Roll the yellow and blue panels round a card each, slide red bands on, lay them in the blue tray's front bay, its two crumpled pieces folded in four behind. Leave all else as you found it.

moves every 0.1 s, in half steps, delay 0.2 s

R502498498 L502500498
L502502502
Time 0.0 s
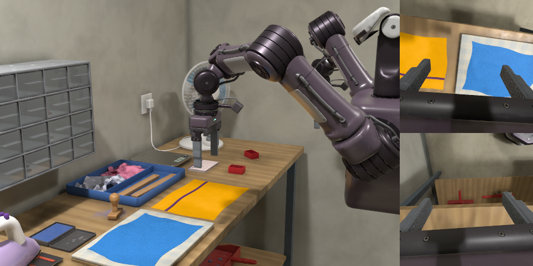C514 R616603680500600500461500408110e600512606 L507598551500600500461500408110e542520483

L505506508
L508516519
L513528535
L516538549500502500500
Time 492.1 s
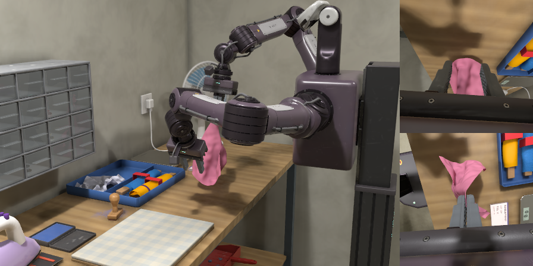C514 R516586638485598488413493549002e592506689 L498618592518582555409493540044e528557492

R502498502500504500500 L502498504502498500500
R500498504500510500500 L503500508
R501498506500516502500 L503502514504498498500
R499498508500520502500 L502502520506496496500
R497500510500522500500 L502502524505496494500
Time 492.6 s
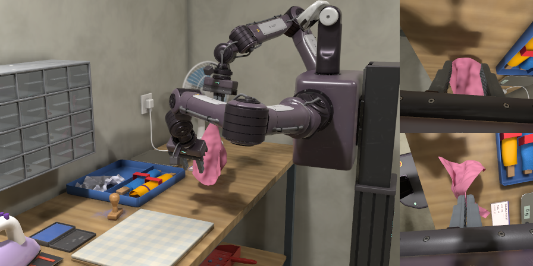C514 R516586638485598489416493554002e591506689 L498618593518581556408493539044e528557492

R497500510500522500500 L502502526506496496500
R499498508500522500500 L502504526506494496500
R499498508500524500500 L502502524508494495500
R499498508500524502500 L502502524508496495500
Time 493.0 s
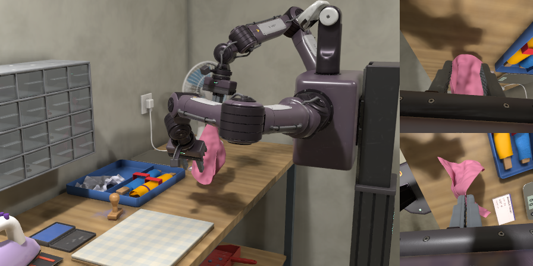C514 R515586640483598492426493567002e591507689 L497619599519578560407495536044e526557494

R499500508500522502500 L502502526505496494500
R499500510500522500500 L502504526505494494500
R497500510500524500500 L500504526508494495500e491494511
R497498508500524500500 L502504522506496496500
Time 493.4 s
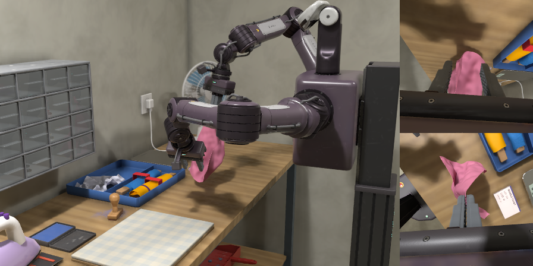C514 R514586641481598495439492579002e590507689 L497620604521574564405498532044e524558495

R499498508500522500500 L502500520506496496500
R501498508500518500500 L503500516
R501498506500512500500 L503500510502498500500
R502498504500506500500
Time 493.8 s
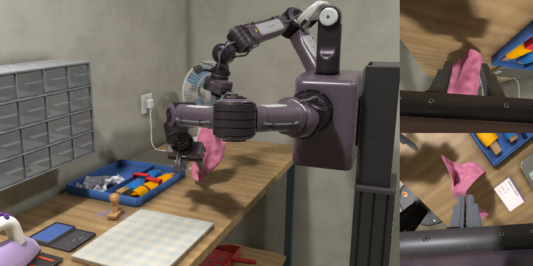C514 R512586643481598498453492588002e589507688 L497621609521570568404500529044e523557497

hold
hold
hold
L502498502
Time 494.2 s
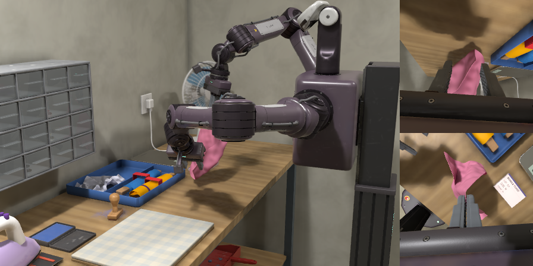C514 R512586644481598499456493590002e588507688 L497621609520570569404500528044e523557497

hold
hold
hold
hold
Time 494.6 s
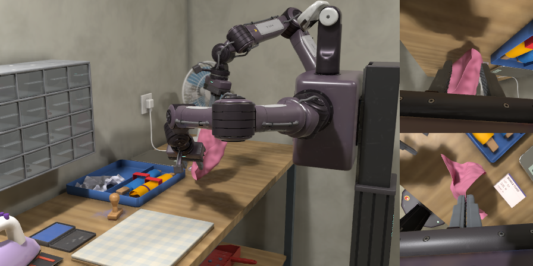C514 R512586644481598499456493590002e588507688 L497621610520570569404500528044e522557497

hold
hold
hold
hold
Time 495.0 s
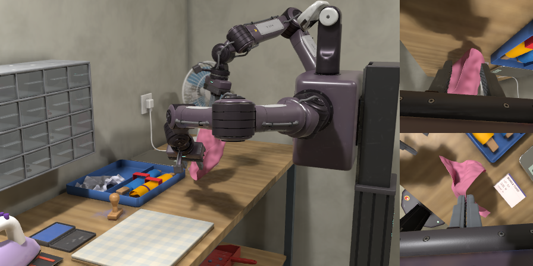C514 R512586644481598499456493590002e588507688 L497621610520570569404500529044e522557497

hold
hold
hold
hold
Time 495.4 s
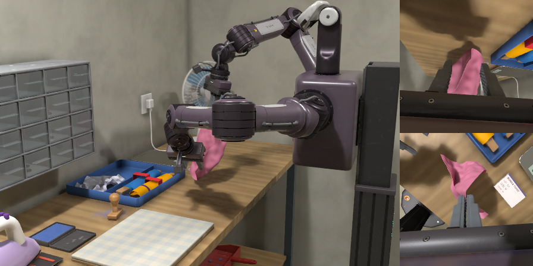C514 R512586644481598499456493590002e588507688 L497621610520570569404500529044e522557497

hold
hold
L503502508502504498500
L504508518502508496497
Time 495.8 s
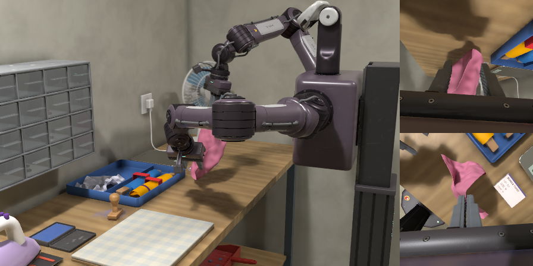C514 R512586644481598499456493590002e588507688 L497621610520570569404500528044e522557497

L505514530503514494500
L505518540505520492500
L506520546505520492500
L508520546503518494500
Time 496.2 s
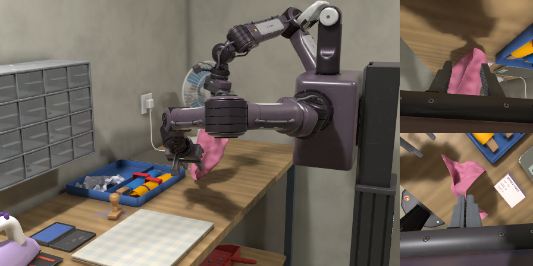C514 R512586644481598499456492590002e588507688 L497624615531567568408504539044e516556504

L513522541502510496497
L517524537502502500496
L514520527
L511512517500500500500
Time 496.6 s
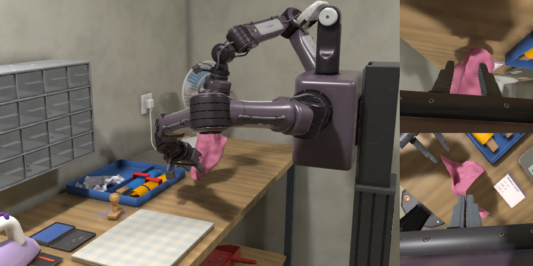C514 R512586644481598499456493590002e588507688 L499630625539564566412506546037e509557514

hold
L502500504
hold
hold
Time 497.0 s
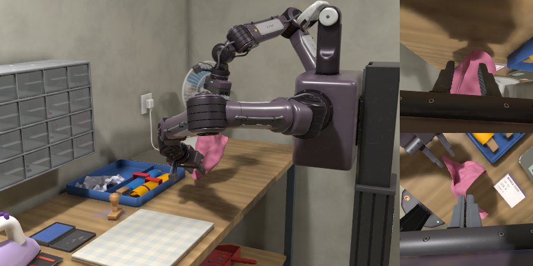C514 R512586644481598499456493590002e589507688 L500631627539564566412506546037e508558516

hold
hold
hold
L502498500500500500493
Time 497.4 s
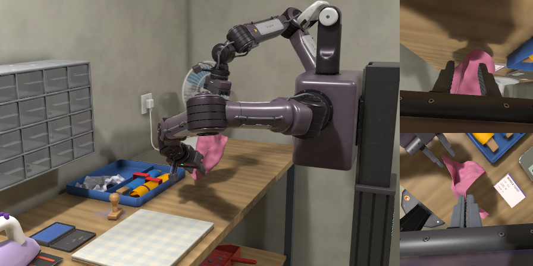C514 R512586644481598499456493590002e589507688 L500631627539564566412506546037e508558516

hold
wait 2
L504500502500500500493
hold
L502498500500500502493
